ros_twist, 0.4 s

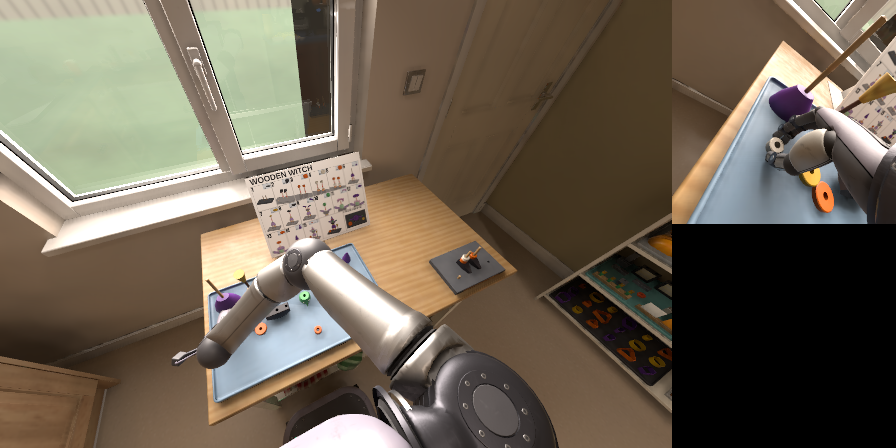R 434 179 20, 5 20 -98, 97 -25 0, 19, tips 12 24 104, 20 53 106, 5 56 105, -9 34 55. Base. Head -23 49. Camera 123 -31 719, 61 -26 -75, -40 -92 0

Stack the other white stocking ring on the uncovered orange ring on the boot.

twist: {linear: {x: 0.000, y: -0.008, z: 0.062}, angular: {x: 0.00, y: 0.00, z: -0.02}}
gripper: {position: 0.001}
thumb: {thumb_x: 0.000, thumb_y: 0.010, thumb_z: -0.003}
index: {index_x: 0.000, index_y: -0.009, index_z: -0.001}
middle: {middle_x: 0.000, middle_y: -0.005, middle_z: 0.000}
ring: {ring_x: 0.000, ring_y: 0.000, ring_z: -0.008}
cmd_vel: {linear: {x: 0.000, y: 0.000}, angular: {z: 0.000}}
head: {pan: 0.00, tilt: 0.00}
